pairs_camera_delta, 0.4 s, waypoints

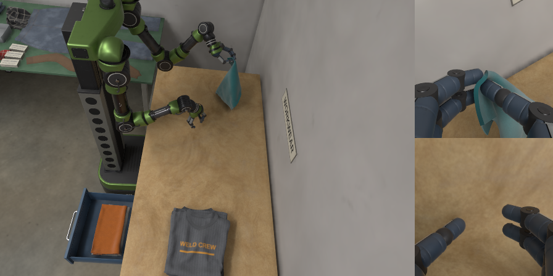R -63 -92 1881, 1 57 82, -85 44 -29, 40, tips 0 -29 145, 12 28 147, -12 28 146. L 149 -466 1816, 84 45 32, -44 89 -11, 0, tips 0 5 141, 12 -9 145, -12 -7 144. Base. Camera 2432, 10 -56 -82

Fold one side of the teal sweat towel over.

R: position x=+0 y=+0 z=+0 grip=-1 thumb thumb_x=+0 thumb_y=-1 thumb_z=+0 index index_x=+0 index_y=+0 index_z=+0 middle middle_x=+0 middle_y=+0 middle_z=+0 | L: position x=+15 y=+4 z=-60 rotation rx=+3.5 ry=+5.0 rz=-2.5 thumb thumb_x=+0 thumb_y=-19 thumb_z=-11 index index_x=+0 index_y=+17 index_z=-8 middle middle_x=+0 middle_y=+15 middle_z=-7
